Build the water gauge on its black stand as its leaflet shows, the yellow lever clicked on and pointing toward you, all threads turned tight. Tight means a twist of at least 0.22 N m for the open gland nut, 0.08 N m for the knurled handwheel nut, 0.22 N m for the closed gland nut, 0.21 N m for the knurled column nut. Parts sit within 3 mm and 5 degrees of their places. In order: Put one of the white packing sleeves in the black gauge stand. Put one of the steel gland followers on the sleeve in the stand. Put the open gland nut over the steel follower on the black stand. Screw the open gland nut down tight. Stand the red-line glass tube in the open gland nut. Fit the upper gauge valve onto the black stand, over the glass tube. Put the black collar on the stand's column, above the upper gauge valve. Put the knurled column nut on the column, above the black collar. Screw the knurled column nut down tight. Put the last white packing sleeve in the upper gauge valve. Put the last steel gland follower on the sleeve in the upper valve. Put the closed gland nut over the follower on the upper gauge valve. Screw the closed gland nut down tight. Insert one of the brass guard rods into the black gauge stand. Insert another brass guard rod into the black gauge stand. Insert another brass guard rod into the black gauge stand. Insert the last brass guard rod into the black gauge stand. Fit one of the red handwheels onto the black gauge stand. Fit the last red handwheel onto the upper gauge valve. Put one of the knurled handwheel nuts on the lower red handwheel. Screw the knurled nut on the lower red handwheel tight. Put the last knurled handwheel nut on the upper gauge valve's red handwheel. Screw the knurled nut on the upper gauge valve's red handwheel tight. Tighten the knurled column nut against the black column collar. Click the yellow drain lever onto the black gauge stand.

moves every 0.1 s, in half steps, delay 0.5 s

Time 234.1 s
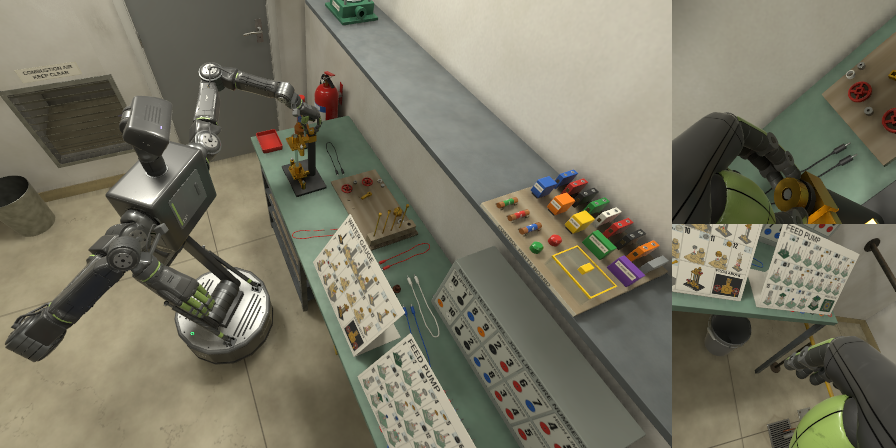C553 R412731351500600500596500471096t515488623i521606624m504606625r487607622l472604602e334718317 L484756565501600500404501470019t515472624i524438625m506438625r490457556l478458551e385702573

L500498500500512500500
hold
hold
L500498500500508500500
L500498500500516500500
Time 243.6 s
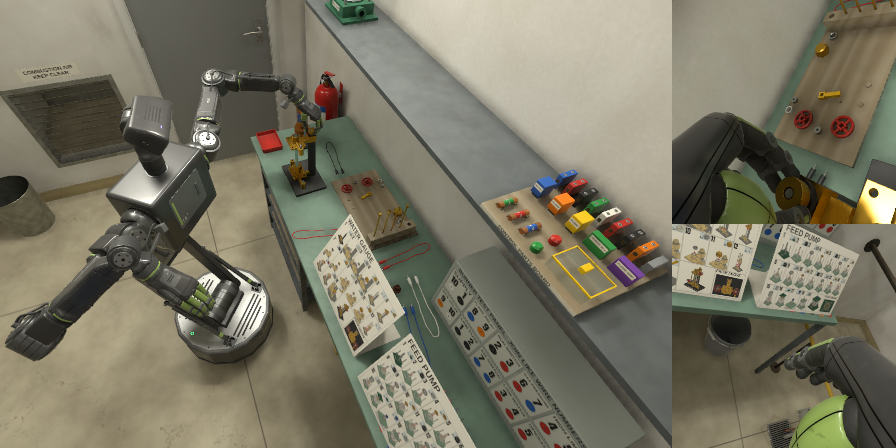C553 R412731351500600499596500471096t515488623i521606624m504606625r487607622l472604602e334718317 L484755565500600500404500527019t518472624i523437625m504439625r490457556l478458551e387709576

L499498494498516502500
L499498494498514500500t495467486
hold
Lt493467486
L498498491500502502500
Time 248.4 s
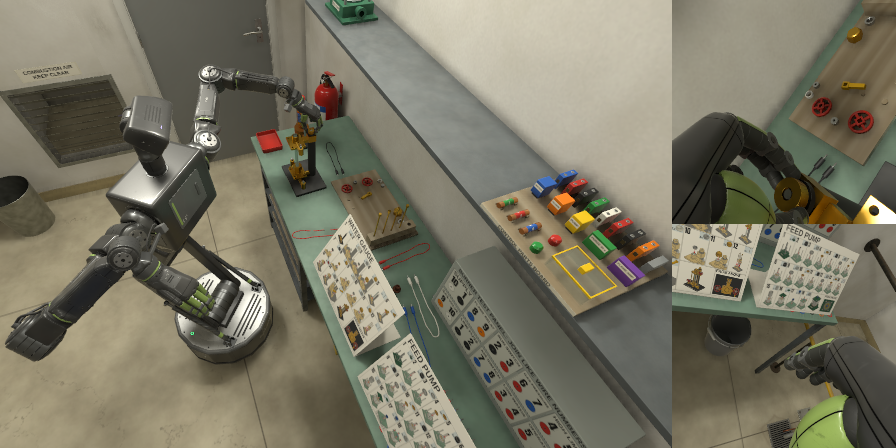C553 R412731351500600499596500471096t515488623i521606624m504606625r487607622l472604602e334718317 L484756565500600500400500503020t516472624i523438625m506437625r490460564l479461557e384705574

Lt502468487i497517493m499515493l500500498
Lt502465485i496518493m499516492r500499498l500499498
Lr500499498
L500498498500508500500l500499499
L500498498500514500500r499499499l500499499
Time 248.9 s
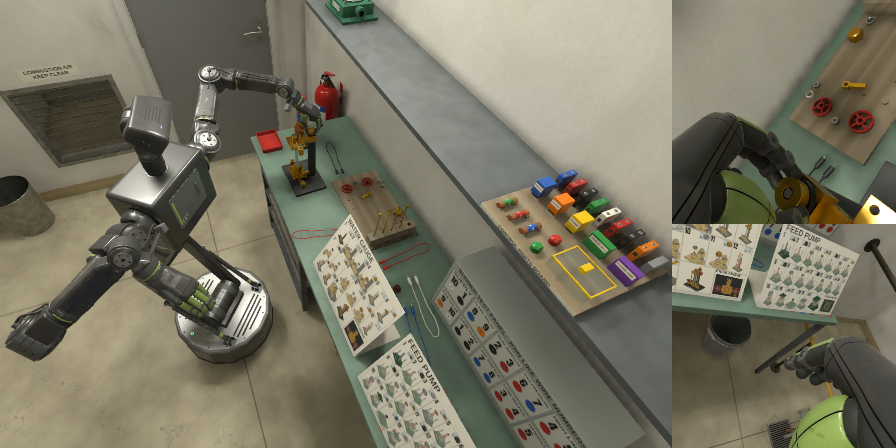C553 R412731351500600499596500471096t515488623i521606624m504606625r487607622l472604602e334718317 L484756565500600500400500502019t516472624i525438625m506437625r490460560l479460554e384704574

L500498498500516502500
L500498498500516502500
L500498498500516500500t501466485i498520492r500498499
L500498498500516500500
L501498496500518500500
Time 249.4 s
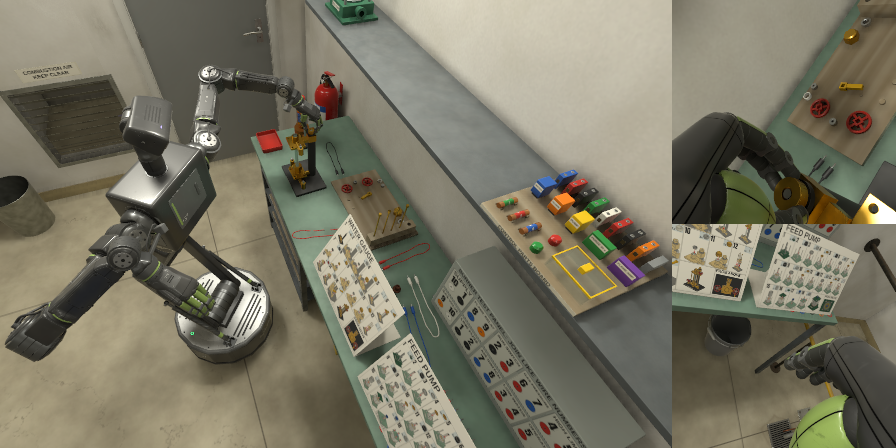C553 R412731351500600499596500471096t515488623i521606624m504606625r487607622l472604602e334718317 L484756565501600500400501507019t516472624i523438625m504438625r490459557l478459551e384705575

L501498496500518500500t498466485m501515493
L501498496500516500500
L501498496500516502500t496467486
L501498496500518502500
L501498494500518500500t495466485
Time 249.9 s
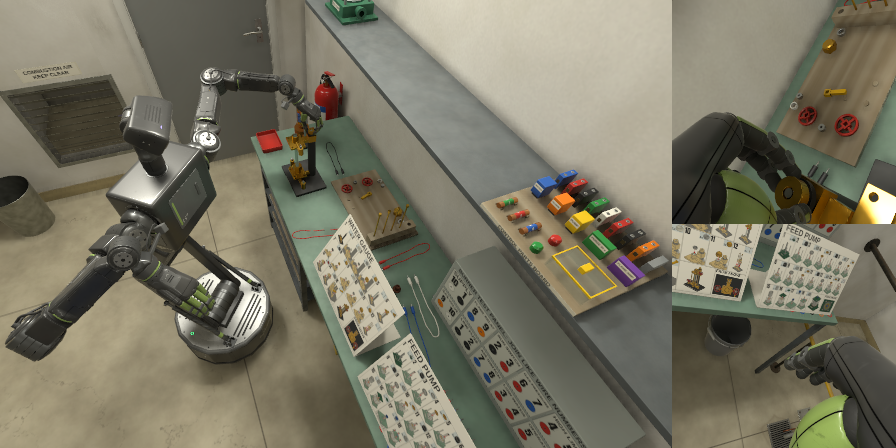C553 R412731351500600499596500471096t515488623i521606624m504606625r487607622l472604602e334718317 L484756565500600500402500522018t519471624i525438625m504438625r490457556l478458551e386708575

L499498494500516500500
L499498494500516502500
L499498494500512502500
hold
Lt495466486m501513494
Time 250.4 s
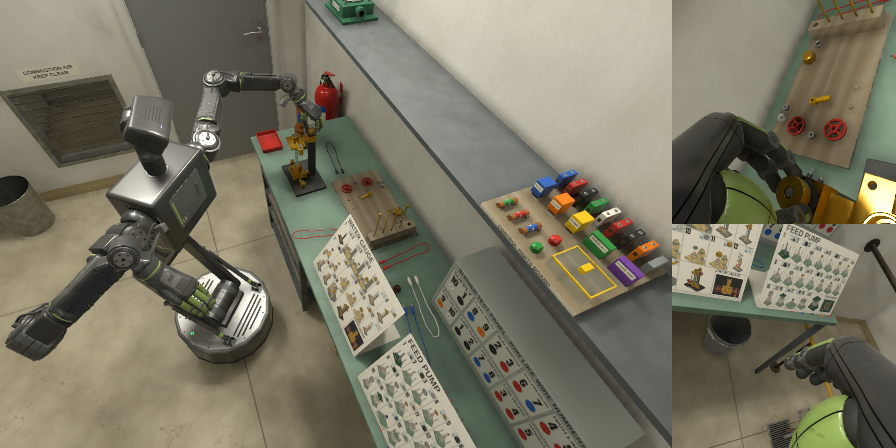C553 R413731351500600499596500471096t515488623i521606624m504606625r487607622l472604602e334718317 L484756566501600501407500536018t518472624i525438626m504439624r490457556l478458551e387711576

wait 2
Lt496482495i497511497m501506497
L498498491t501500500i500500501m499500500
Lt501502500i500498500m500498500
Lt501503500i501496500m500496500
Lt500507499i500490499m500490500r500501502l500501501
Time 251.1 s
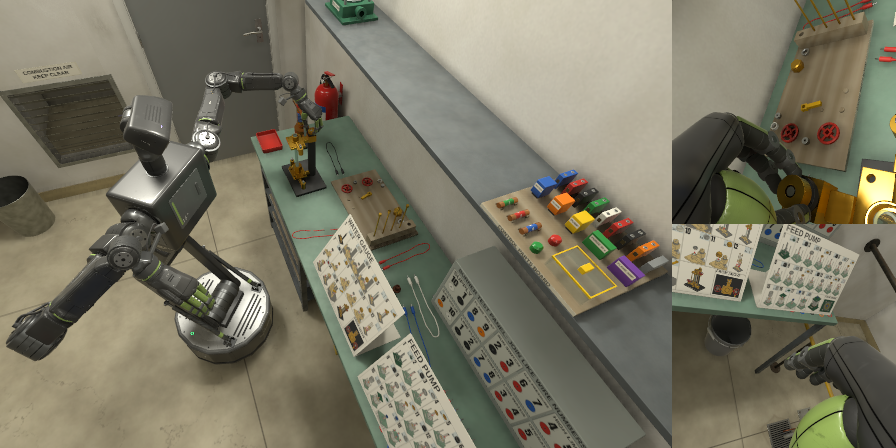C553 R413731351500600499596500471096t515488623i521606624m504606625r487607622l472604602e334718317 L484755566501600501409500542018t517472624i525437626m505440625r490457556l478458551e389712576

Lt499506499i499492499m501489500r500503503l501503503
Lt498503499m501492500r500502506l500502505
Lt498500500i499499500m502497500r500501504
L500494500m501500500r500500503l500500502
L500488500r500500502l501500502
L500480500t499499500r500500502
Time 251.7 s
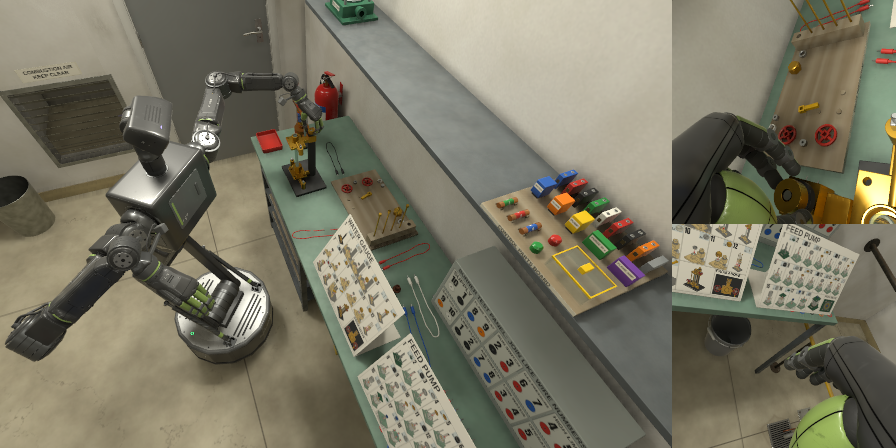C553 R412731351500600499596500471096t515488623i521606624m504606625r487607622l472604602e334718317 L484755565500600500410500543034t517479624i525429625m504431625r490458558l478460552e389712576

L498472498r500500502
L498470498r500500502l500500502
L500476500r500500502
L500486498r500500502l500500502
L500494498
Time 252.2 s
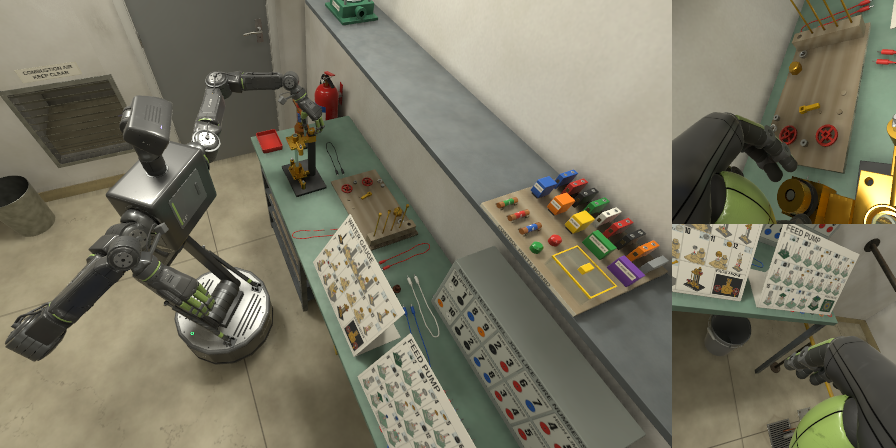C553 R412731351500600499596500471096t515488623i521606624m504606625r487607622l472604602e334718317 L484753565500600500410500543036t515479624i524428625m506428625r490460563l479461557e389712576

hold
hold
L513496497500492500500t500497500i499502500m500501500
L526492494500484500500t501488498i499506499m500505499r500500498l501500498
L541490491500476500500t501495500i499503500m500502500r500500499l501500500
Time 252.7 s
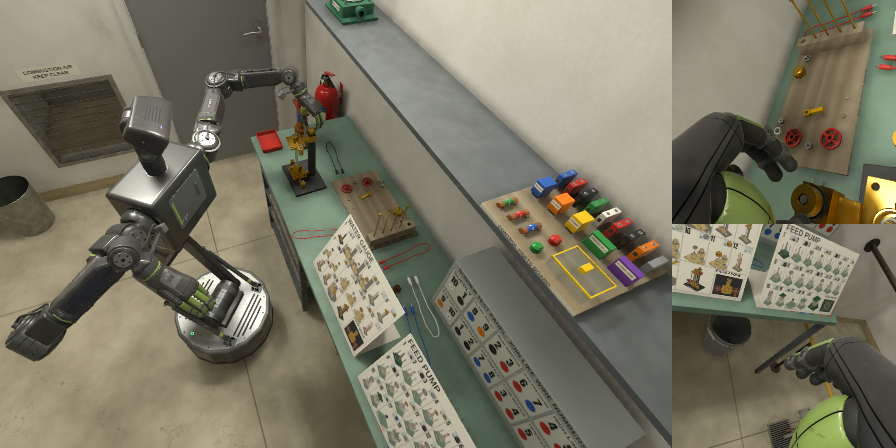C553 R412731351500600499596500471096t515488623i521606624m504606625r487607622l472604602e334718317 L484749565500600500410500543036t515479624i524428625m506428625r490460566l478461559e390712576

L551488491500470500500t501487497i499507498m500507498r500500498l500500498
L555488492500470500500t499506501i501497500m500498501r500500501l500500501
L555486492502470498500
L556486490502468498500i501495501r500500502
L554488490500468500500t500504501
L554488490500470500500
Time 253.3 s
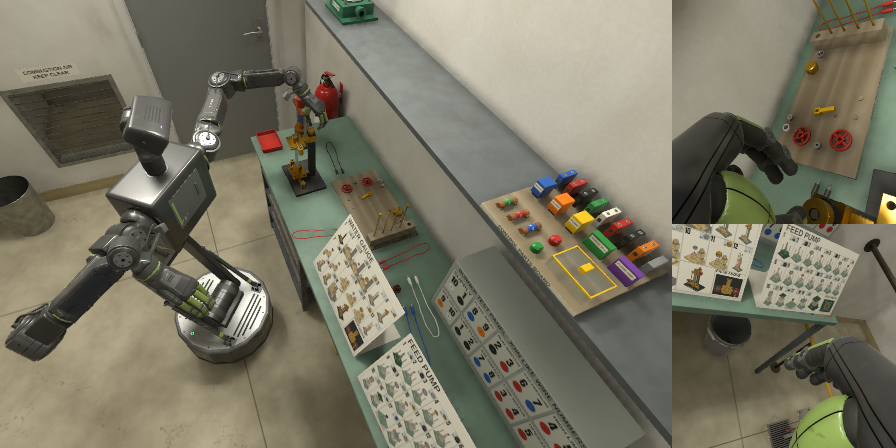C553 R412731351500600499596500471096t515488623i521606624m504606625r487607622l472604602e334718317 L491747564500600500405500530025t516471623i523432625m506431624r490460565l479461559e396712576

L551488491502470500500
L541490493502476498500
L528490494500482498500
L511492496
L500496498
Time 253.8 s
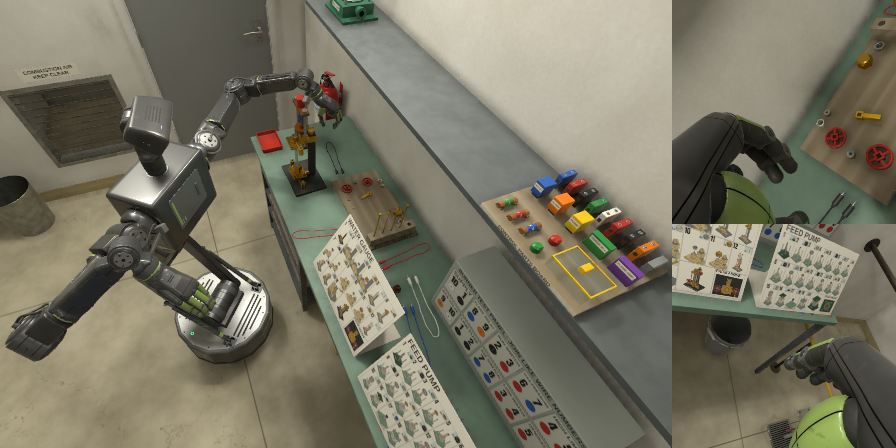C553 R413731351500600499596500471096t515488623i521606624m504606625r487607622l472604602e334718317 L506744562500600500400500501033t515477624i524429625m506429625r490460566l479461559e413721573

L496498499502500500500
hold
hold
hold
B506497503
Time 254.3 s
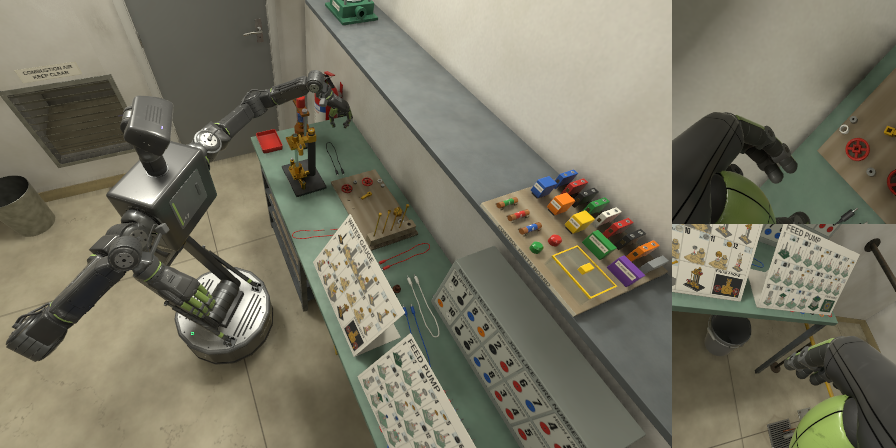C553 R413731351500600500596500471096t515488623i521606624m504606625r487607622l472604602e334718317 L515742561500600499401500484033t515477624i524429625m506429625r490460566l479461559e424728569

L498496500 B515493508
B526488514
B536484519
B544481523
B551478527
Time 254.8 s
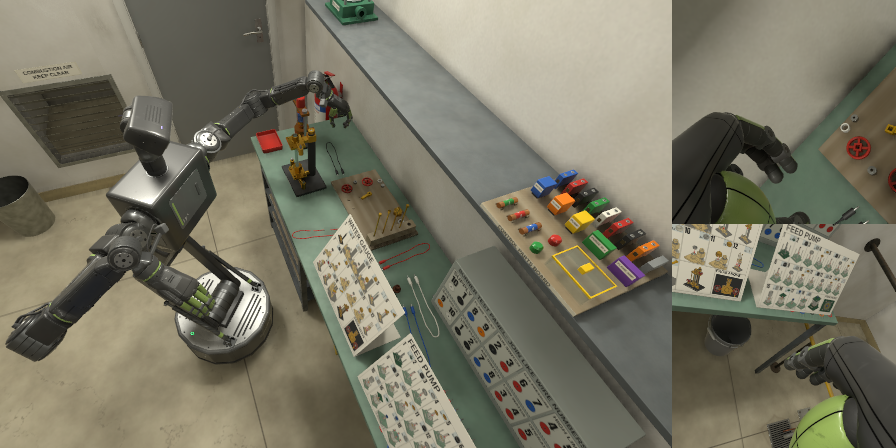C553 R413731351500600499596500471096t515488623i521606624m504606625r487607622l472604602e335718317 L514742561500600500401500484033t515477624i524429625m506429625r490460566l479461559e424728569

B555476530
B557475531
B557475531
B555476529
B551478528
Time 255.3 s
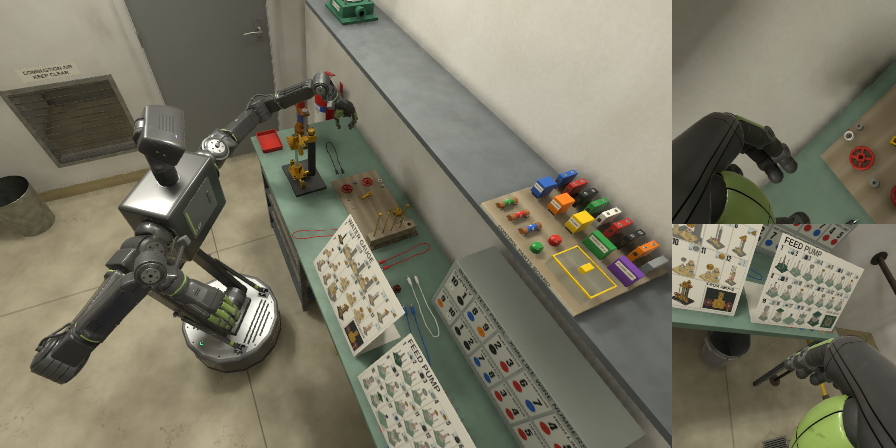C553 R438731340500600500598500479096t515488623i521606624m504606625r487607622l472604602e363718301 L523742557500600500403500477033t515477624i524429625m506429625r490460566l479461559e433729558

B545481524
B538483520
B528487515
B518492510
B508497505
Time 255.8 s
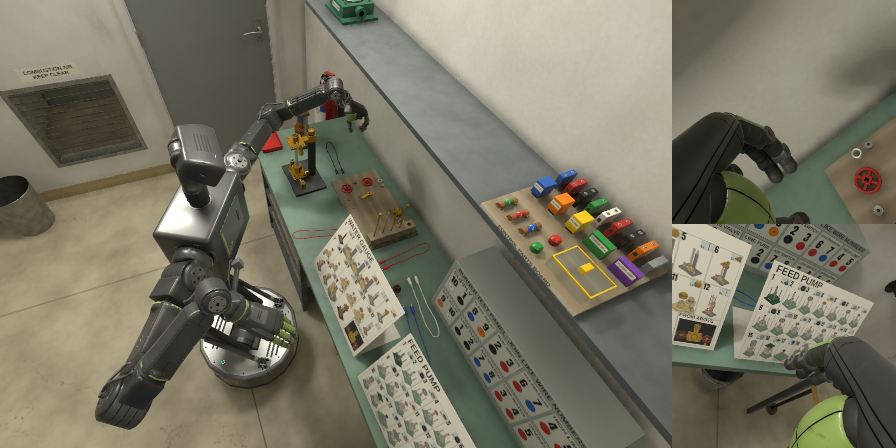C553 R476731328500600500599500490096t515488623i521606624m504606625r487607622l472604602e405718280 L536742553499600500406500466033t515477624i524429625m506429625r490460566l479461559e445728545

hold
hold
hold
hold
hold
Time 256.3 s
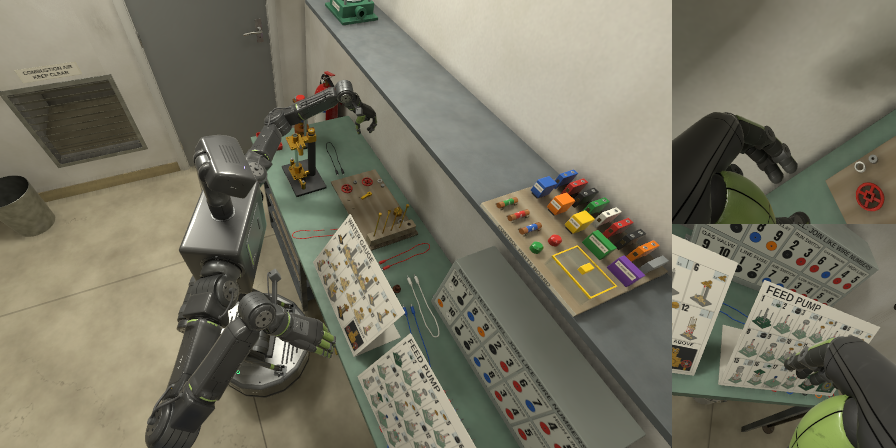C553 R494731324500600500600500495096t515488623i521606624m504606625r487607622l472604602e426718273 L542742552499600500408500461033t515477624i524429625m506429625r490460566l479461559e450728539

hold
hold
hold
hold
L507496499500492500500
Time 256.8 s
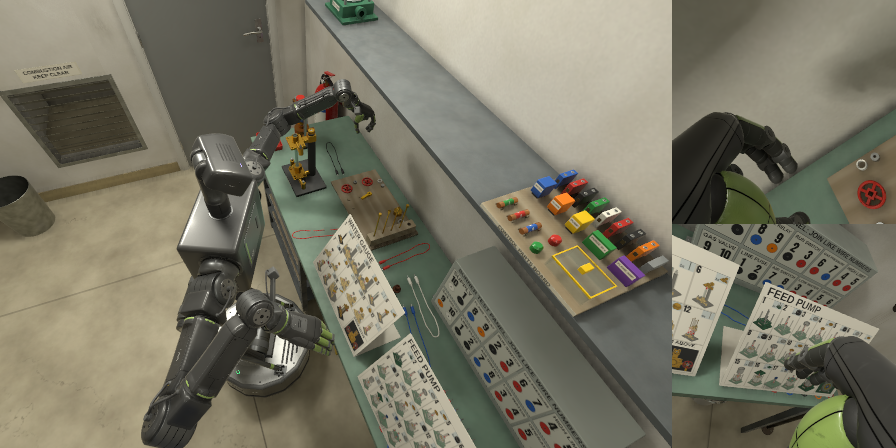C553 R493731325500600499600500495096t515488623i521606624m504606625r487607622l472604602e425717273 L541742553500600500408500461033t515477624i524429625m506429625r490460566l479461559e451728539

L520496497501482498500
L538500499500474500500
L556500504500468500500
L563504503502464501500
L563512503502462501500
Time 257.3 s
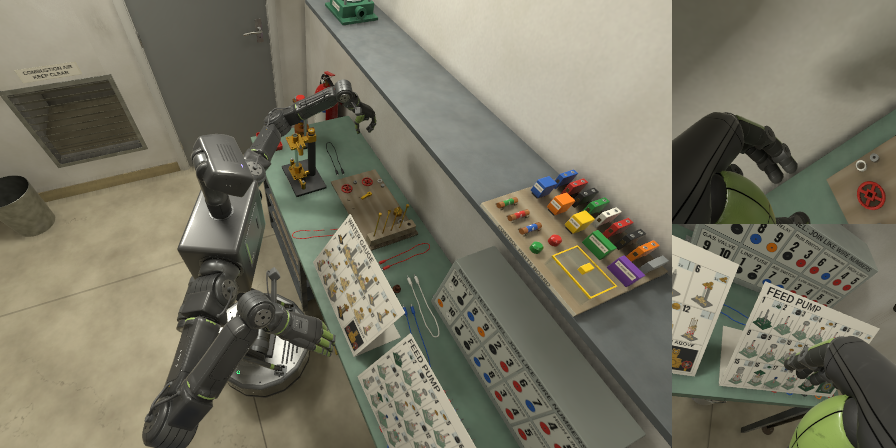C553 R493731325500600499600500495096t515488623i521606624m504606625r487607622l472604602e425718273 L541742553500600500409500459033t515477624i524429625m506429625r490460566l479461559e452729539

L561526504503464499500
L555544506503466499500
L542568506503472499500
L529586504503482499500
L514596503501490498500
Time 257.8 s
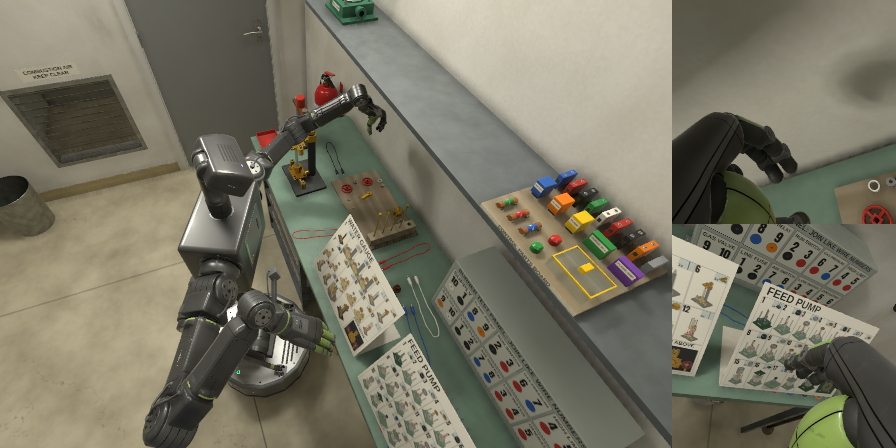C553 R493731325500600499600500495096t515488623i521606624m504606625r487607622l472604602e425718273 L556744554500600499425499433033t515477624i524429625m506429625r490460566l479461559e472733531

L505598503501494498500
L502598501500496500500
L503598499500498500500e493530496
L504598497500498500500
L503596499501496498500
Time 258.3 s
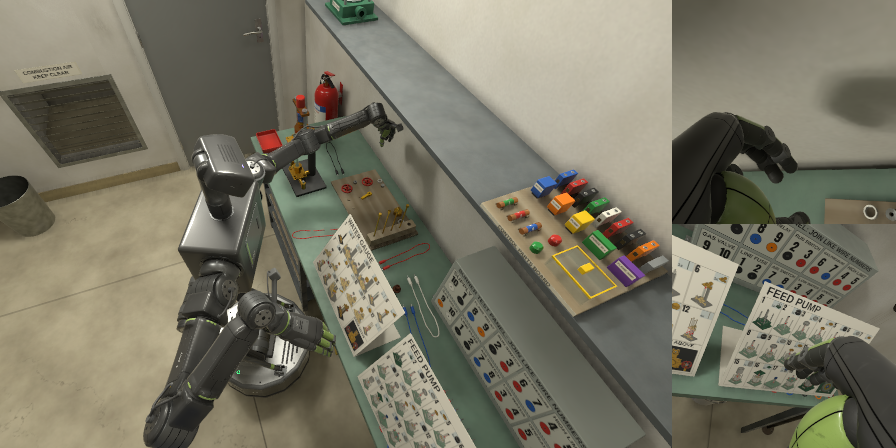C553 R493731325500600500600500495096t515488623i521606624m504606625r487607622l472604602e425718273 L567764555500600500442500419033t515477624i524429625m506429625r490460566l479461559e480740525

L503598499
L502592501500498500500
L502572501
L500548500501498498500
L498522499
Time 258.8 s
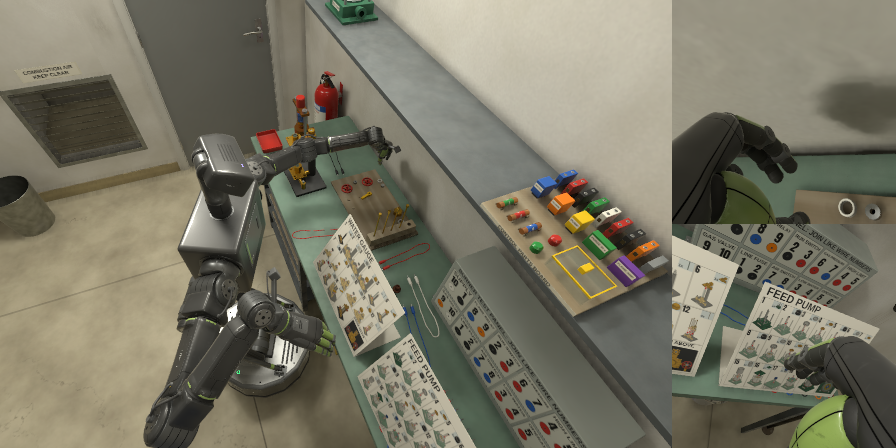C553 R493731325500600500600500495096t515488623i521606624m504606625r487607622l472604602e425718273 L569792555500600500444500417033t515477624i524429625m506429625r490460566l479461559e479750523

L498504499
hold
hold
L498498499
hold
